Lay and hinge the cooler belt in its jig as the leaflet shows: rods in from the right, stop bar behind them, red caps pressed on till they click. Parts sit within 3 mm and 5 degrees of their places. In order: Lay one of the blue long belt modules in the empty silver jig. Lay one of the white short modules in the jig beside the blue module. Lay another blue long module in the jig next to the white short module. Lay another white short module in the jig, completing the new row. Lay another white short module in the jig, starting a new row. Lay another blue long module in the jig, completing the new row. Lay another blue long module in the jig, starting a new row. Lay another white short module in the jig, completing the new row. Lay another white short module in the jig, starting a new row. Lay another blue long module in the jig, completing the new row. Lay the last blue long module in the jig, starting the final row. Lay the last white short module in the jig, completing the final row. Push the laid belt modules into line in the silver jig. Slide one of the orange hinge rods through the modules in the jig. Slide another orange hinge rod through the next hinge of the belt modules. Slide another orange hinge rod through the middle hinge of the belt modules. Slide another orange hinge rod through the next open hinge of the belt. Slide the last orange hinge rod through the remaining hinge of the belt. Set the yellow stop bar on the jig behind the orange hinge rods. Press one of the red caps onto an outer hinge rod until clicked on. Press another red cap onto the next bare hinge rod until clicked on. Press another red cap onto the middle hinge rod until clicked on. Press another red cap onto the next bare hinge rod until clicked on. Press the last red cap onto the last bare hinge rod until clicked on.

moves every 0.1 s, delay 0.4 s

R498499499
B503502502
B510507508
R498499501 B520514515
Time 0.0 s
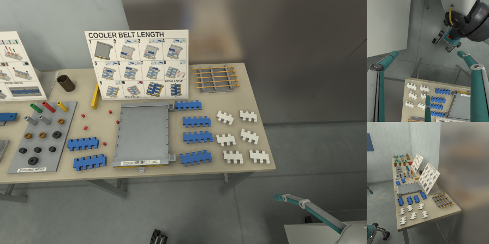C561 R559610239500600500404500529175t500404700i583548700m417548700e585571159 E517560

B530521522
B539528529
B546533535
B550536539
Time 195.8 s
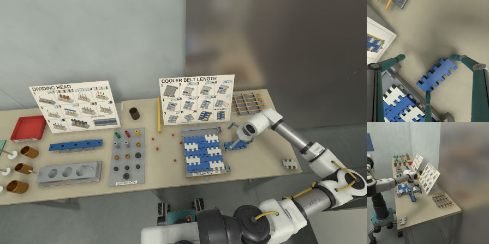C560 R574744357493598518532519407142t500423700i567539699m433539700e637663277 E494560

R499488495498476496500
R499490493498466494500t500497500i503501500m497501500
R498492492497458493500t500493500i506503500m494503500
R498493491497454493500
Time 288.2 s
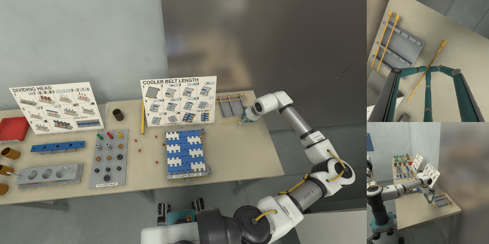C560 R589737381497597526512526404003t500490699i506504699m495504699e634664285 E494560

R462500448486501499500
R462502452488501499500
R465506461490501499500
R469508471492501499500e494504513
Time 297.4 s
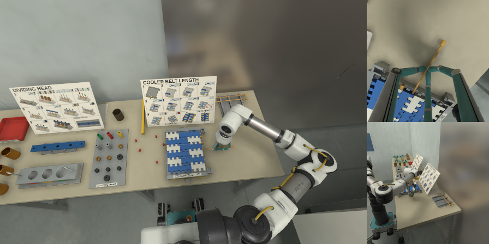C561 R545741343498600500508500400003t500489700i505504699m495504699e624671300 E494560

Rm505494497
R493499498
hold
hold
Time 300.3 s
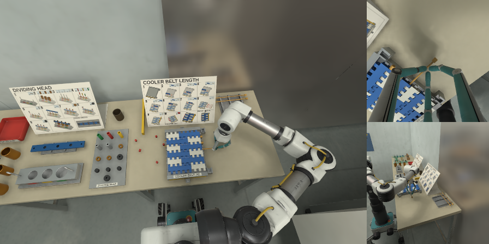C561 R550736344499600500540500409008t500490700i509505700m492505699e626667299 E494560

R511515500
R497510499
R485505498
R473500497
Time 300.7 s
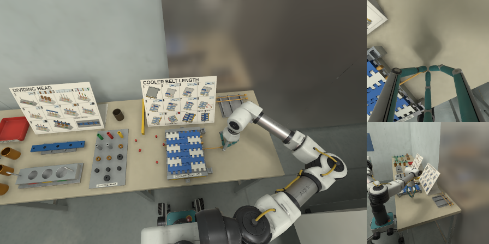C561 R560738345499600500557500418008t500490700i509505700m492505699e631666291 E494560

R464499495
R458498495e482505526
R456498495
R456498495
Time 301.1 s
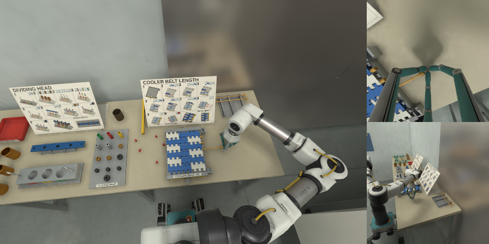C560 R557741345499600500558500418008t500490700i509505700m492505699e629668293 E494560

R458499495
R463499495
R470499495
R478498496
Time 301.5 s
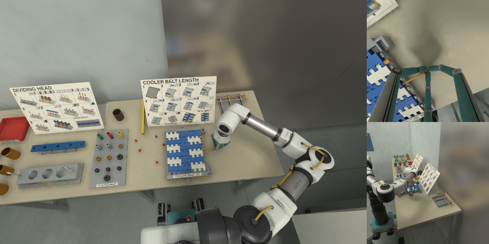C561 R543742344500600500558500418008t500490700i509505700m492505699e622670303 E494560

R486499497
R492499498
hold
hold
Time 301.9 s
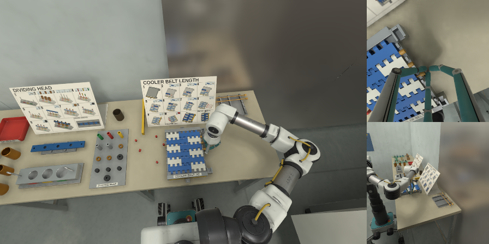C561 R533742343500600500558500418008t500490700i509505700m492505699e616673310 E494560

hold
R501496499
R504493500
R509487503501500500500
R515483508502501500500t500497500i502501500m497501501
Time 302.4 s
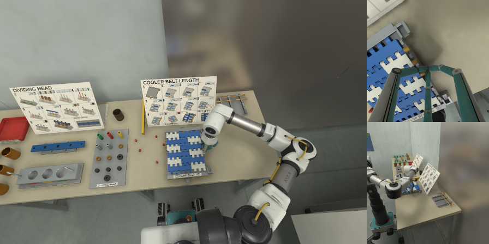C561 R531742343499600500558500418008t500490700i509505700m492506699e614673312 E494560

R521481519503503500500t500495500i504502500m495502501
R526482531504505500500t500496500m496502500
R530487543505507501500
R533492550507509501500
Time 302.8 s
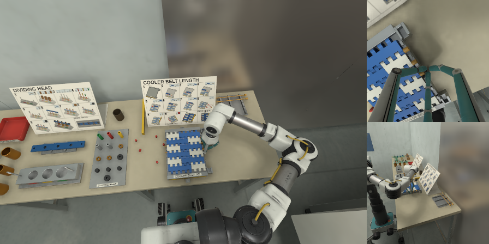C561 R533739343499600500558501418008t500490700i509505700m492506699e616672310 E494560

R534495554508510501500
R535496555508510501500
R534497556508510502500
R535497557508510502500e504496496
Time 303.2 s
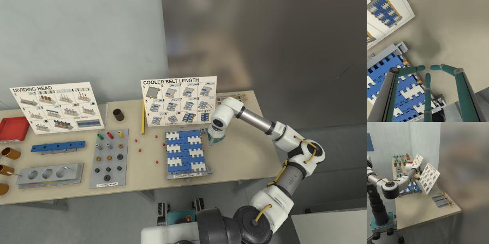C561 R542735354499600505553505415017t500485700i513507700m487507699e620669307 E494560

R535496556508510502500
R535496556508510502500
R534496556509509503500
R534497557509509503500
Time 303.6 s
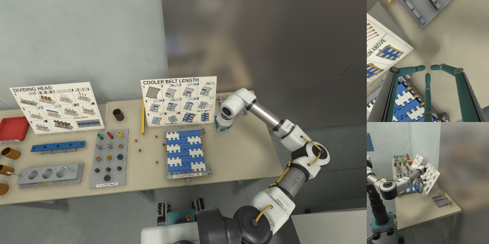C561 R554734374498599513543513410017t500485700i513507700m487508699e621668305 E494560

R534496556509509503500
R534496556508510503500
R534497556508510503500
R534497555508510503500
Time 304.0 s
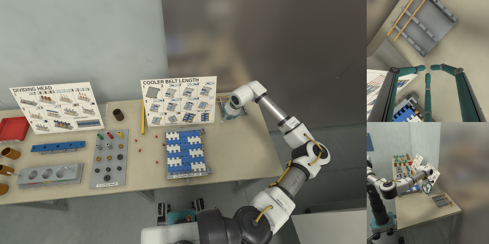C561 R565733393496598522532522408017t500485700i513507700m487508699e620667306 E494560

R530499549508508503500
R525502541507507503500
R516504528505505502500
R509505516
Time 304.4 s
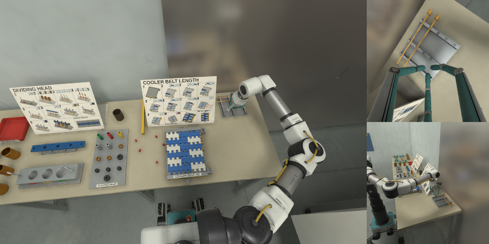C561 R577732413495595530521530407017t500485700i513507700m487508699e616668310 E494560

R504503507
hold
hold
hold
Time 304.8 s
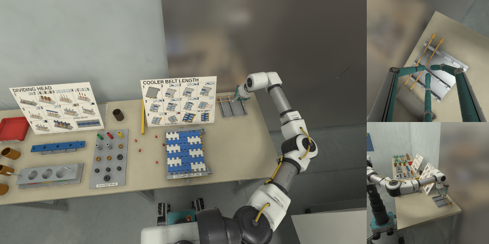C561 R585733427495593536512536408017t500485700i513507700m487508699e612669314 E494560

hold
R498504499
R499510499
R499518501
R499522503
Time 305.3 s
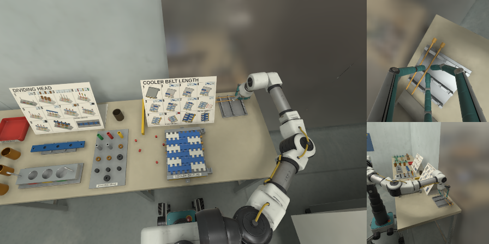C561 R586734428495593537512537408017t500485700i513507700m487508699e612670314 E494560

R498521504
R498515503
R499508501
hold
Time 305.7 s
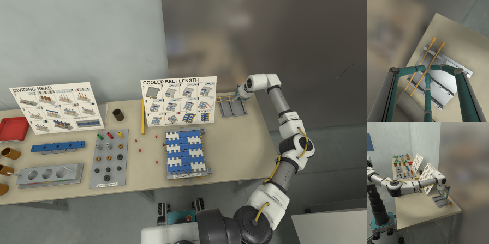C561 R586738428495593537512537408017t500485700i513507700m487508699e611672315 E494560

hold
hold
Rt500505500i495497500m504498500
R499498499
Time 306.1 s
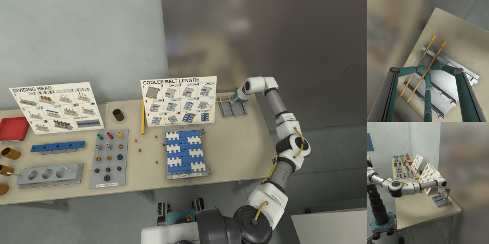C561 R586743430495593537512537408017t500485700i513507700m487508699e610673315 E494560

Rt500505500i495497500m504498500
Rt500501500i499499500m504498501
Rm504497500
Rt500503499i497498499m501499499
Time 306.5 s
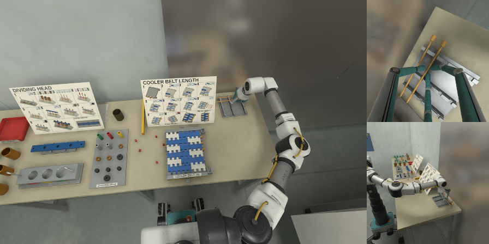C561 R586744430495593537512537408010t500489700i510506700m490506699e610674315 E494560

Rt500507498i492495497m505496497
Ri491495497m505496497
Rt500507498i493495497m506496498
hold
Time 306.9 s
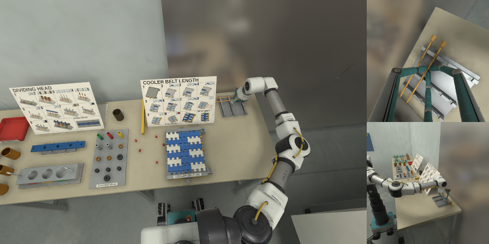C561 R586744430495593537512537408008t500489700i509506700m493505700e610674315 E494560

hold
R499494498
R499490497
R499484490
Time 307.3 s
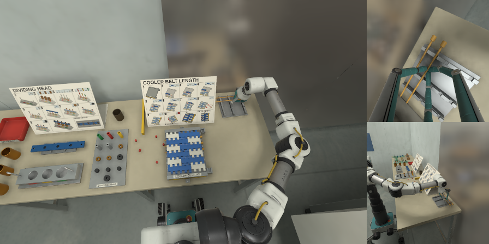C561 R586744430495593537512537408003t500491700i505505699m494505699e610674315 E494560

R500482480
R503484464
R504488449
R506493437500500500500
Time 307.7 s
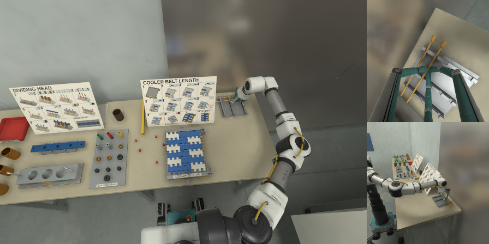C561 R586742429495593537512537408003t500491700i505505699m494505699e610673315 E494560

R506496431
R506498428
R505499427
R505499426
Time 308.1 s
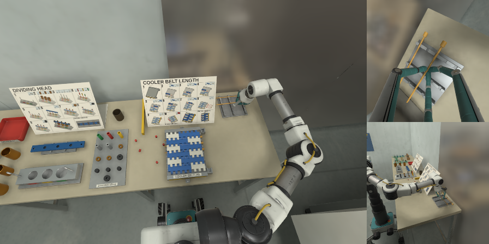C561 R587738415496593538512538408003t500491700i505505699m494505699e621671304 E494560

R505499427
R503499428498500500500
R499499429496500500500
R489499432492500500500
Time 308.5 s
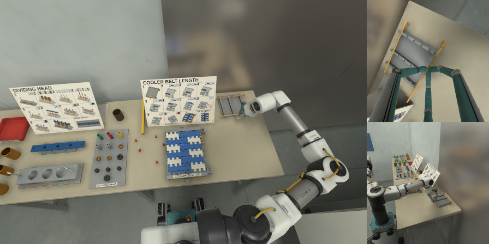C561 R589737392496592538512538408003t500491700i505505699m494505699e633667285 E494560

R479498436488500499500
R469498440484501499500
R462498444481501498500
R458499447479502498500
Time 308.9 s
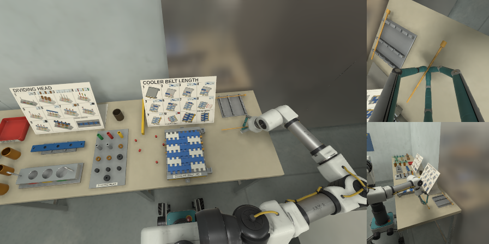C560 R589737369496593536512536407003t500491700i505505699m494505699e640660269 E494560

R457501451480502498500e491512529
R460504460483501498500e490510530
R465506469488501498500e490510526
R474507481e492507519
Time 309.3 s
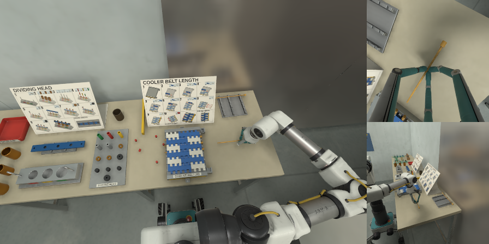C560 R578738349498598517511518402003t500491700i505505699m494505699e639661270 E494560

R482507489496500499500e495506512
R490504495498500500500e498505504
R494501498e499503501
R497500499
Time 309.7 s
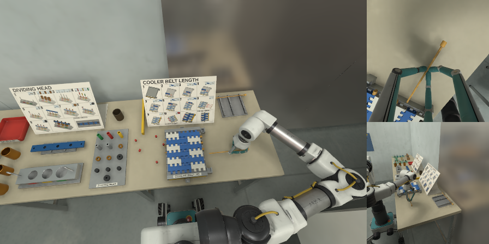C560 R567739336500600502509502400003t500491700i505505699m494505699e636664280 E494560

hold
hold
hold
R498499499
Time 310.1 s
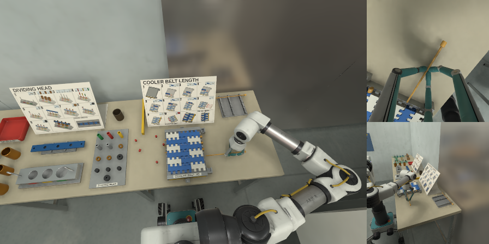C560 R565741335500600500509500400003t500491700i505505699m494505699e635666282 E494560

R496498499
R493498500
R492497500
R491498500
R491498499
R491498499
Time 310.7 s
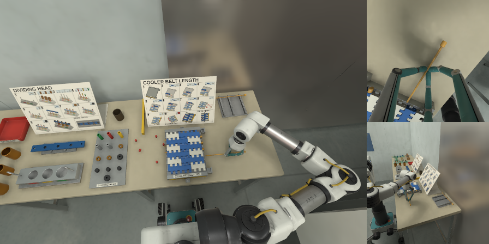C560 R564741335500600500509500400003t500491700i505505699m494505699e635666283 E494560

R492498499
hold
hold
hold
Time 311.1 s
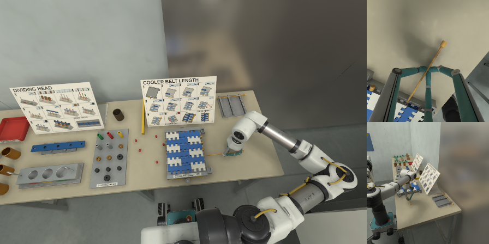C560 R562741335500600500509500400003t500491700i505505699m494505699e634667285 E494560

hold
R496499498
R492500498
R486501497500500501500
